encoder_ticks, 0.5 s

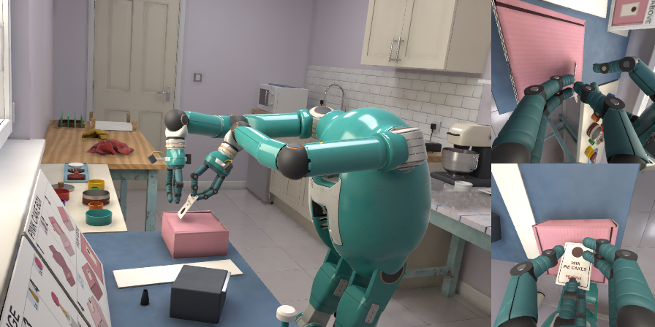R joints 87 29 -53 53 84 -90 129, 599 -58 145, 0 25 -97, 1 -97 -25, 27, tips 0 -22 146, 12 22 146, -12 22 147. L joints 90 18 -67 88 -136 99 83, 533 -58 156, 58 11 -81, 82 -2 58, 0, tips 0 8 145, 12 -6 147, -12 -6 147. Torso joints 479. Base. Camera 894 1283 560, -35 -91 -21, -94 34 9
3038,2377,1448,2655,3002,1020,3517,27,0,-22,146,12,22,146,-12,22,147,3067,2250,1288,3051,505,3171,2990,0,0,8,145,12,-6,147,-12,-6,147,479,0,0,2048

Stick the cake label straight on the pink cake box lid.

3046,2371,1392,2731,2941,997,3600,18,0,-18,145,12,19,146,-12,17,147,3063,2250,1231,3068,511,3150,3067,0,0,6,144,12,-4,146,-12,-3,146,479,0,0,2048
